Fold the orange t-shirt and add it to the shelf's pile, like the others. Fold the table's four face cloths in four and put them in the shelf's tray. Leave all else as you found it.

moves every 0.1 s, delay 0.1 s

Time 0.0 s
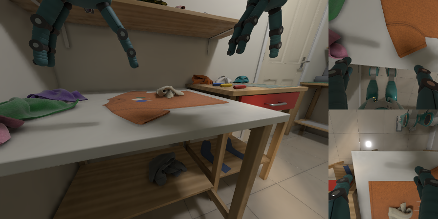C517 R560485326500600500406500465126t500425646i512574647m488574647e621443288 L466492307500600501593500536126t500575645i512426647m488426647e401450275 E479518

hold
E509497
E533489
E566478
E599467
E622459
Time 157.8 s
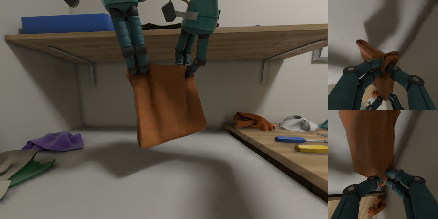C508 R515485328489584552466447578000t500492643i512511643m488507647e596447291 L485484314511585552471452583002t500511645i512491644m488494647e405444291 E500509

R503487497502508506500 L500488507505507505500
R502486497503508506500 L500486507505507505500
R502486497503508506500 L499485507505507504500
R502485497503508506500 L498484508505506504500
R502483497503508506500 L499484508506506505500
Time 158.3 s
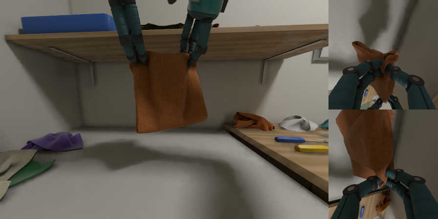C508 R517477327488580559485440579000t500492643i512511643m488507647e598445289 L485476318511580558486443581001t500511645i512491644m488494647e405441290 E500509

R501482497503508506500 L499483508506507505500
R501483497503508506500 L499483509505507505500
R501483498503507506500 L498482509505506504500e499492495
R501483498503506505500m500471483 L498483508505505504500e498492495
R500486498502505504500 L499487506504504503500e498494496
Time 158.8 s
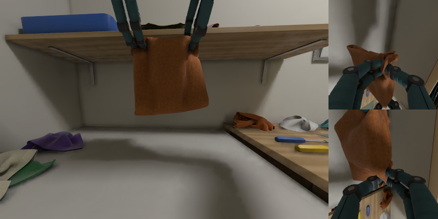C508 R518468325488575565502435576000t500493643i512511643m488508647e598441287 L484467323512575565501435576001t500511645i512491644m488494647e404437288 E500509

R500490499501504503500 L499491505502503502500
R500495500 L499495503501502501500
hold
hold
hold
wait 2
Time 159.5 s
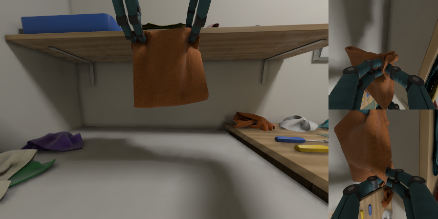C508 R517465325489574566507434575000t500493643i512511643m488508647e597440287 L484464324512574566504433574001t500511645i512491644m488494647e404436287 E500509

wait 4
R500495499501501500500e499499501 L500495500e502501503
R500487498e497498502 L501487499501500500500e504500505
R500478498501500500500e496493501 L501478498e505494503
R500473498501500500500e495489499 L500473497501500501500e503488500
R500467498e495484496 L500467497e504482496
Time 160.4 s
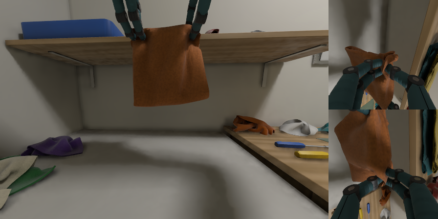C509 R518459323488573567506433574000t500493643i512511643m488508647e596440287 L485458322511573567504432573001t500511645i512491644m488494647e407437285 E500509

R500473498501500500500e497483494 L500473498501500500500e502482493
R500480499e498486493 L500480500e500485492
R500483500e498488492 L500483500e500486491
R500482501e498487489 L500481500e501485488
R500487502499500500500e498491487 L500487502e500488486
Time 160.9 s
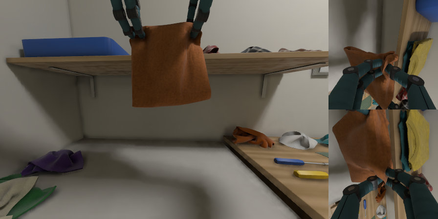C508 R517461322488572568507432573000t500493643i512511643m488508647e594446282 L484460321512572568504431572001t500511645i512491644m488494647e407442281 E500509

R501496504498501500500e498498488 L500497504498500500500e500494487
R501506505498501500500e497508496 L500506505497500500500e501504495
R500509504498500500500e498510502 L500508504
Re499505504
hold
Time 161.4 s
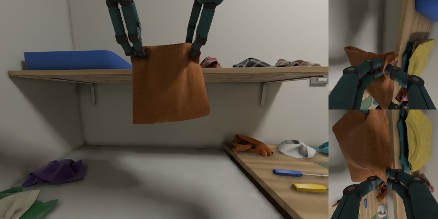C509 R516473322488575566506435575000t500493643i512511643m488508647e592460278 L483472321511575566504434575001t500511645i512491644m488494647e406454276 E500509

hold
hold
hold
hold
hold
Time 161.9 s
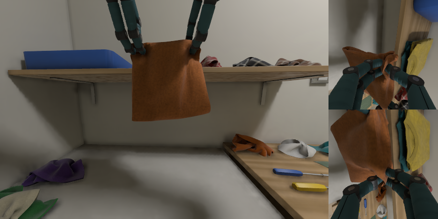C509 R516472322488574566506434575000t500493643i512511643m488508647e591459278 L483471321511574566504433574001t500511645i512491644m488494647e406453276 E500509

hold
hold
hold
R500494500501500500500 L499494500501500500500
R500488499502500500500 L499489500502500500500
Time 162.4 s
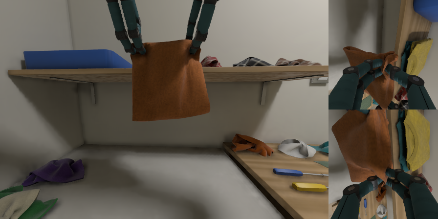C509 R516471322488574566506434575000t500493643i512511643m488508647e591458278 L483470321511574566504433574001t500511645i512491644m488494647e406453276 E500509

R500482499503500500500e501485496 L500483499503500500500
R500479499504500500500e502478493 L500479499504500499500
R500476500505500500500e501480493 L499476500505500499500
R500474500505500500500 L499475501505499500500
R499475500505500500500 L499475501505499500500
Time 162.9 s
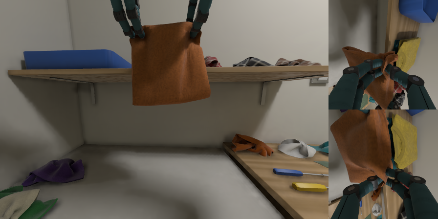C509 R516459322488568572506428569000t500493643i512511643m488508647e591449275 L482459321511569572503427569001t500511645i512491644m488494647e407447274 E500509

R499476500504500500500 L500476501505499499500
R499475500505500500500 L499476501505499499500
R500476500505500500500 L499476501505500499500
R500477501505500500500 L500477502505500499500
R500477501505501500500 L500478502505499499500
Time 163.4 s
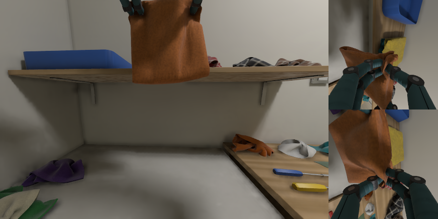C509 R515446322488562578505422563000t500493643i512511643m488508647e590444274 L482446322512562578501422562001t500511645i512491644m488494647e408442272 E500509

R500477501505500500500 L500478502505499500500
R500478501505500500500 L500478502505499500500
R501477503506500500500m500470483 L500478503505500500500m500527484
R500477505506500500500 L500477505506500500500
R500476508506501500500 L500477509506499500500
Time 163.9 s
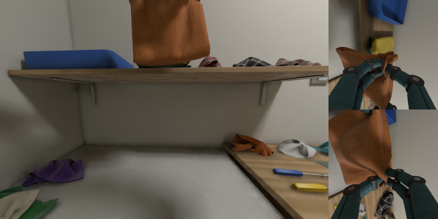C509 R515434324488554583505417555000t500493643i512511644m488508648e588439273 L482433323511554583500416554001t500511645i512491644m488494647e410438271 E500509

R500476510506501500500t500527482i500484492 L500477511506499500500
R501476513506501500500 L500476514506500500500
R501477515506500500500e496491497 L501477515506500500500
R500479517506500500500 L500479517506500500500
R501481518506501500500 L500481518506500500500
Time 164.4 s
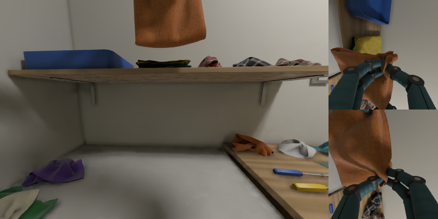C509 R515421332489545589506411546000t500493643i512511644m488508648e585435272 L482421331510545589499411546001t500511645i512491644m488494647e413434271 E500509

R500485518506501500500 L500484518506499500500
R500488519506500500500 L500488519506499500500
R501493519506500500500 L500493519506500500500
R501497519505500500500 L500497519505500500500
R500498520504500501500 L500499520504500500500
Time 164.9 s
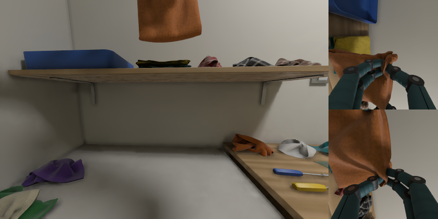C509 R515415343490536593506407536000t500494643i512511644m488508648e583435273 L482415342510536593499407537001t500511645i512492644m488494647e416434272 E500509

R500498521504500501500 L500498521504500499500
R501499523503500500500 L500499523504500499500
R501500524503500500500 L500500524504500500500
R501499525504500501500 L499500525504500500500i500518491
R500499525504500501500 L500499525504500499500
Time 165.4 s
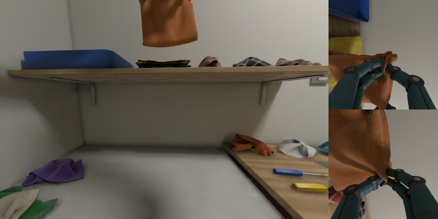C509 R515415356490530595507405531000t500494643i512511644m488508648e580438275 L482414355510530595498405530001t500511645i512492644m488494647e418437274 E500509

R500499525504500500500 L500499525504500499500
R501500525504500500500 L500499525503500500500
R500500525503500501500 L500500525503500500500
R501500525503500500500 L500500525504500500500
R500501524503500500500 L500501524504500500500
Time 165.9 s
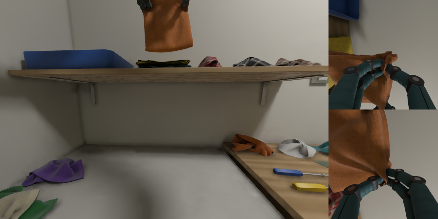C509 R515414370489524596507404525000t500494643i512511644m488508648e574441278 L482414369510524597498403525001t500511645i512492644m488494647e424440277 E500509

R501501523503500500500 L500502523503500499500
R500502522503500501500 L500503523502500499500
R501504523503500501500 L500504523502500500500
R501506523t500526483 L500505523503500500500
R500507523502500500500 L499506523503500500500
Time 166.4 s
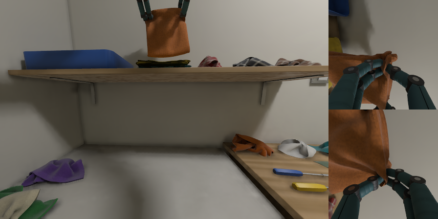C509 R515416383489520597508403521000t500494643i512511644m488508648e567443280 L482416382510520597497402520001t500511645i512492644m488494647e430442279 E500509

R500506521503500500500 L500506522
R500506519 L500506520502500500500
R501505515502500500500 L500505515
R501503511 L500504511502500500500
R500502506 L500501505
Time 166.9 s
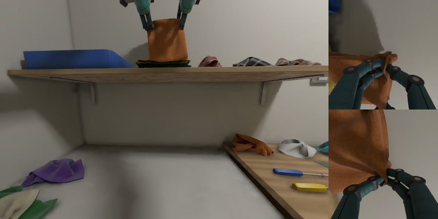C509 R515419392489517598508402518000t500494643i512511644m488508648e561445281 L482419392510517598497402517001t500511645i512492644m488494647e437444281 E500509

hold
hold
hold
hold
hold
hold
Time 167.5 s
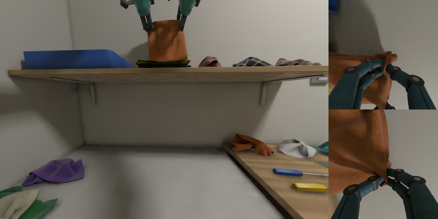C509 R515419393489517598508402517000t500494642i512511644m488508648e560445282 L482419392510517598497401517001t500511645i512492644m488494647e437444281 E500509

hold
L500500500
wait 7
B505502500
B516507500
B524511500
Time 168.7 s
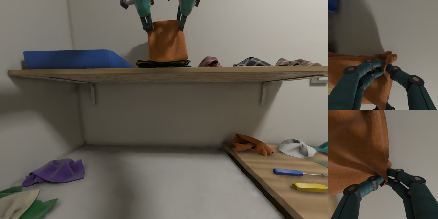C509 R515419393489516598508402517000t500494642i512511644m488508648e559445284 L482418392510516598497401517001t500511645i512492644m488494647e436444284 E500509

B523511500
hold
hold
L505491489501500500500
hold
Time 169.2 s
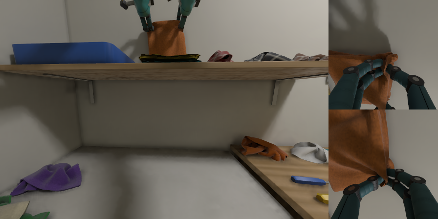C509 R518419392489516598508402517000t500494642i512511644m488508648e563445281 L485419392511516598497401517001t500511645i512492644m488494647e441444280 E500509

hold
hold
hold
hold
hold
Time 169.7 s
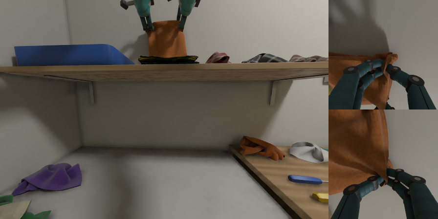C509 R517420394489517598508402517000t500494642i512512644m488508648e562445282 L484419394510517598497402517001t500511645i512492644m488494647e440444282 E500509

hold
R499501502 L499501502
hold
hold
hold
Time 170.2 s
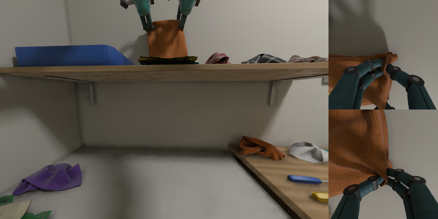C509 R517420394489517598508402518000t500494642i512512644m488508648e562445283 L484419394510517598497402517001t500511645i512492644m488494647e440444282 E500509

hold
hold
hold
R500501504501500500500 L500501504501500500500
R500502508 L500502508
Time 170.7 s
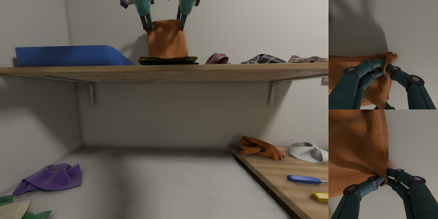C509 R517421394490516598508402517000t500494642i512512644m488508648e560446283 L483420394511517598497402517001t500511645i512492644m488494647e439446283 E500509

R500503510501500500500 L499504510501500500500
R500503510 L500503510502500500500
R499503510501500501500 L499503510
R499502509502500501500 L500502509501499499500
R500501505 L500501505
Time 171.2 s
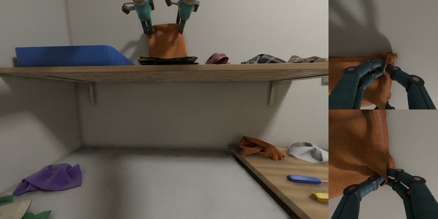C509 R516422400490515598509402516000t500494642i512512644m488508648e553447283 L483422399511515598497401515001t500511645i512492644m488494647e445446283 E500509

R501501502 L500500502501500500500
R501501501500501500500
hold
hold
hold
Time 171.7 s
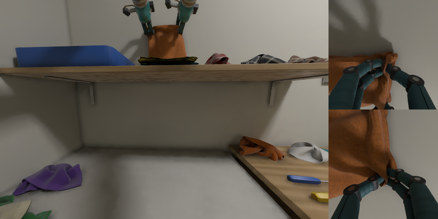C509 R516423401490514599509401515000t500494642i512512644m488509648e553447283 L483422400511514598496401514001t500511645i512492644m488494647e445446283 E500509

hold
hold
hold
hold
hold
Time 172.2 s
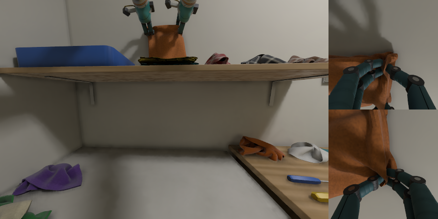C509 R516423401490514599509401515000t500494642i512512644m488509648e553447283 L483422400511514598496401514001t500511645i512492644m488494647e445446283 E500509

hold
R500502498 L500503498
R500505496 L500506496
R501509494 L500509493
R500510491 L500511491
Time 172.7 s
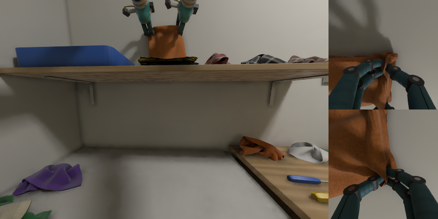C509 R516424399490514599509401515000t500494642i512512644m488509648e558449284 L483424399511514598496401514001t500511645i512492644m488494647e440448284 E500509

R501512489 L501512489
R501512488 L501513488
R501512488 L501513488499500500500
R500513488499499500500 L501513489
R501513488 L502512488499500500500
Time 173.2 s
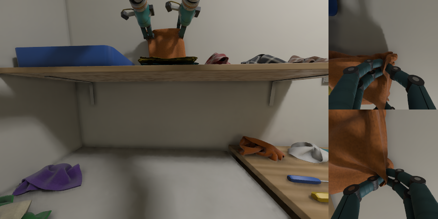C509 R517431393490514599509401515000t500494642i512512644m488508648e569455285 L483431393511514598496401515001t500511645i512492644m488494647e430453285 E500509

R501512488499500500500 L501513488499500501500
R501512488 L501512487499500501500
R501512488499500500500 L501513487499500500500
R501513488e513504498 L502513488499500500500
R501512488499500500500 L502512488499500500500
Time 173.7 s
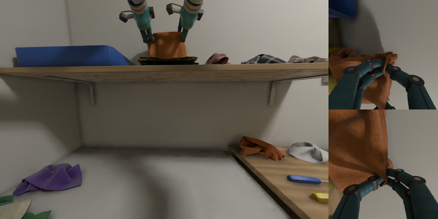C509 R518438386490515598509402516000t500494642i512512644m488508648e577459284 L484438386511516598497401516001t500511645i512492644m488494647e424457284 E500509

R501512487499500500500 L502512487499500500500
R502513487498500500500 L501512487499500500500
R501512488 L501512487499500500500
R501512488499500500500 L502512487499500500500
R501512487499500500500 L502512488498500500500
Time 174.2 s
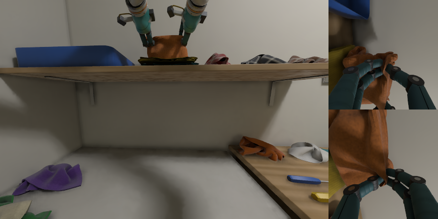C509 R518444379490517598509402518000t500494642i512512644m488508648e583463283 L485444378511517598497402518001t500511645i512492644m488494647e419460284 E500509

R501512487498500500500 L501511488
R501511487498500500500 L501511487499500501500
R502512487 L502512487498500501500
R502512487498500500500 L502512487
R501512488 L501512487498500500500
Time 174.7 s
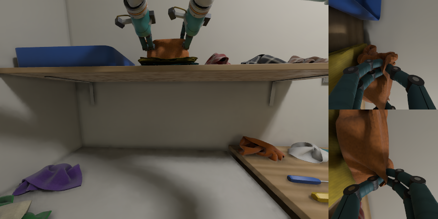C509 R519451372490520597508403521000t500494643i512512644m488508648e588466282 L486451371511521597497402521001t500511645i512492644m488494647e416463283 E500509

R501511489 L501511488
R501510489499500499500e507500497 L502510489499500500500
R501508491498500500500 L502508491
R501505494 L501506494499500500500
R500504497499500500500 L500504497
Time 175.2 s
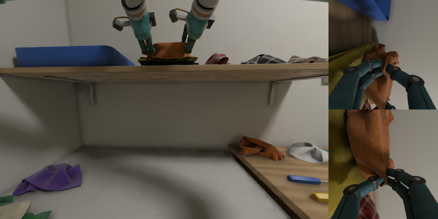C509 R520456366490522597508403523000t500494643i512512644m488508648e591467280 L487456365511522597497403523001t500511645i512492644m488494647e413465283 E500509

hold
hold
hold
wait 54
R500501496 L501500496499500500500
R501502492499500500500 L501501492498500501500
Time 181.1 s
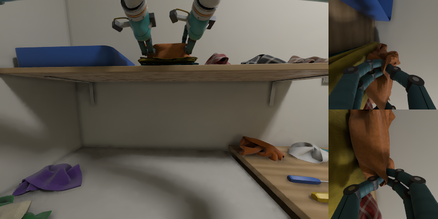C509 R520457365490523597508403524000t500494643i512512644m488508648e592467280 L486457365511523597497403524001t500511645i512492644m488494647e413465283 E500509

R501502491498500500500 L501502491498500501500
R500502491497500500500 L501502491498500500500
R500502491 L500502492498500500500
R500502491498500500500 L500502492498500500500e497495499
R501502495
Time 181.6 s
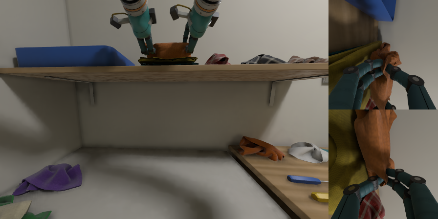C509 R520458360490526596508404527000t500494643i512511644m488508648e593467280 L487458360511527596498404527001t500511645i512492644m488494647e412463282 E500509

L501500498
hold
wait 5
Rt500525484m500470483 Lt500468480m500526485
Rt500514491i500492496m500482489 Lt500480488i500509496m500514491
Rt500494500i500505501m500503497 Lt500501497i500493501m500494498
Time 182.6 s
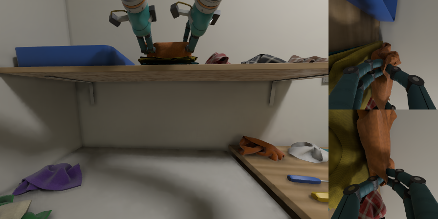C509 R520458359490527596508404528000t500494643i512512644m488508648e593467280 L487458359510528596498404528001t500511645i512492644m488494647e412463282 E500509

Rt500480503i500514503m500516499 Lt500515500i500483503m500481500
Rt500478503i500515503m500519499 Lt500518501i500482503m500480500
Rt500480503m500518500 Lt500517502i500485502m500482501
Rt500492501i500505501m500508500 Lt500507501i500494501m500492500
Rt500499500i500501500m500502500 Lt500501500i500498500m500498500
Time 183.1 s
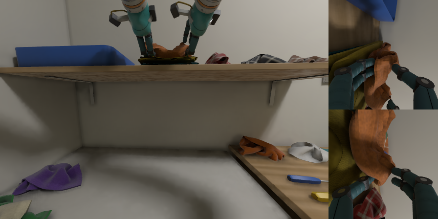C509 R520458359490527596508404528039t500471646i512526647m488527646e593467280 L487458359510527596498404528038t500528645i512474647m488473646e412462282 E500509

Rm500499500 Lm500501500
R500500500
Rt500501500
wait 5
R500500496 L500500497
R500500492 L500500492
R500500488 L499500488
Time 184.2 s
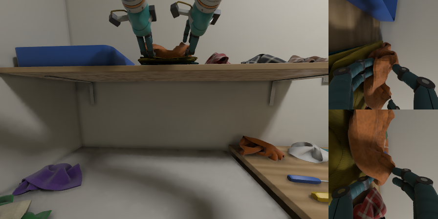C509 R520458358490527596508404528037t500473645i512526647m488527646e594467280 L487458358510528596498404528037t500528645i512474647m488474646e412462282 E500509

R500500485 L499500485
R499500483 L500500483
R500499482e504495497 L500500482
R500499482e504494497 L500500482
R500499482 L500499482
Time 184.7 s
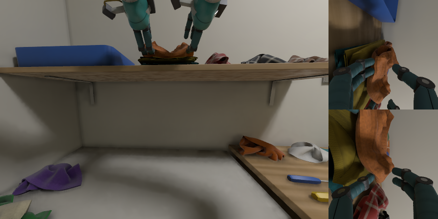C509 R521458349490527596508404528037t500473645i512526647m488527646e596465278 L487458349510527596498404528036t500528645i512474647m488474646e410462281 E500509

R500500483 L500499483
R500499483500501500500 L500499483
R499498483499501500500 L500499483499500500500
R499497483498500499500 L500497483498500500500
R500496483498500499500 L500495483498500500500
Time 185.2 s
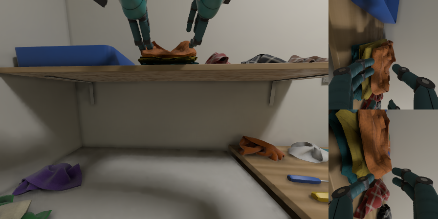C509 R520457340491528596508405529036t500473645i512526647m488527646e597464278 L487457340511528595498404529037t500527645i512474647m488474646e409460280 E500509

R500494483498500500500 L500493483498500500500
R499491484497500500500 L500492484498500501500
R499490485497500500500 L500491485497500501500
R499490485498500500500e499488497 L500490485
R500491486498500500500 L500491487498500500500
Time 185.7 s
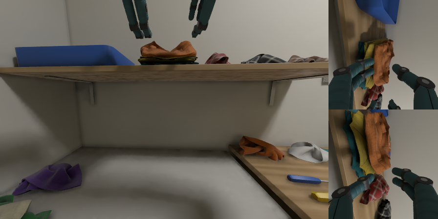C509 R520453331491532594507406533036t500473645i512526647m488527646e596459277 L487453331510532594499405532037t500527645i512474647m488474646e409456280 E500509

R500492489 L500491489
R500495493 L500495493
R500497497499500500500 L500497497499500500500
hold
hold
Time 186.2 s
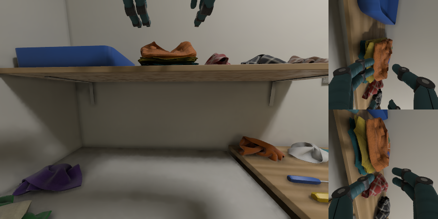C509 R520451326491534593507407535036t500473645i512526647m488527646e596457276 L487450326511534593498406534037t500527645i512474647m488474646e410454279 E500509

hold
hold
R503500498499500500500 L501498500500501502500t500505500i500495500m500495500
R507501496498500500500 L501496500500502505500t500513500i500487500m500487500
R512502494497500500500 L501494500499503508500t500521500i500479500m500479500
R515503492496500500500 L501492501499504509500t500526500i500474500m500474500
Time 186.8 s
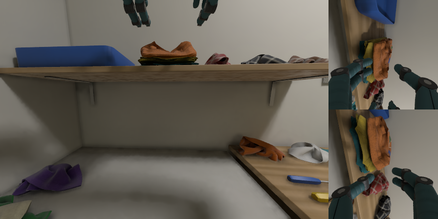C509 R523451325491537593507408537036t500473645i512526647m488527646e598457275 L487449326511535593506407535058t500538645i512463647m488463647e410452278 E500509

R516504491496500499500 L501491502499505510500t500523500i500476500m500476500
R517505491495500499500 L502491502498505511500
R517505491495500500500 L502491503498505512500
R517505491495500500500 L503492504499505512500
R517506491494500499500 L503492504499505512500
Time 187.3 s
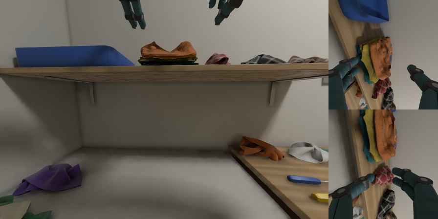C509 R532454320491545589506411545036t500473645i512526647m488527646e606458270 L488444328511540591529411536104t500561646i512440647m488440647e411447277 E500509

R516507491494500499500 L503492504499505511500
R516507492495500500500 L503494504499505511500
R516508493495500500500 L503495505498505512500
R516508493495500500500 L503496505498506512500
R516508493495500499500 L503497505499506511500
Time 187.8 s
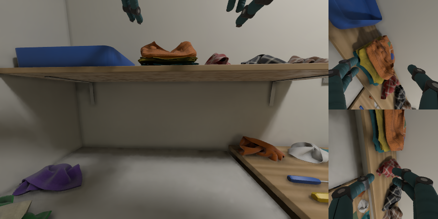C509 R541458315491554584505416554036t500473645i512526647m488527646e614460264 L490441330510545589552421534104t500561646i512440647m488440647e414442276 E500509

R516508494495500499500 L503498505499505511500
R515509494494501499500 L503498505499505511500
R515510494494501499500 L504500506500506511500
R515510495494500499500 L504500507500507511500
R514511495494500499500 L504500508500507511500
